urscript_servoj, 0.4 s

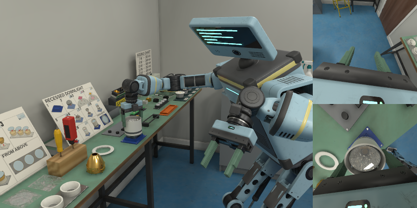R joints 104 44 -69 78 77 -98 -83, 596 -336 99, 0 -1 -100, -92 -40 0, 95. L joints 18 88 29 125 -126 86 64, 480 524 277, 63 41 -65, 55 -84 0, 60. Torso joints 392. Base. Camera 749 1126 647, -19 -94 -29, -98 20 -3
servoj([1.8097, 0.7751, -1.2099, 1.3610, 1.3469, -1.7120, -1.4401]) # right
rq_move(34) # right
servoj([0.3181, 1.5332, 0.4990, 2.1818, -2.1938, 1.4950, 1.1093]) # left
rq_move(116) # left
set_torso([0.392])
set_base([0.000, 0.000, 0.0000])

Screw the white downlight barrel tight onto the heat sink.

servoj([1.7808, 0.7601, -1.1552, 1.3479, 1.3208, -1.7356, -0.5995]) # right
rq_move(70) # right
servoj([0.3181, 1.5373, 0.4983, 2.1789, -2.1910, 1.4920, 1.1102]) # left
set_torso([0.391])
set_base([0.000, 0.000, 0.0001])
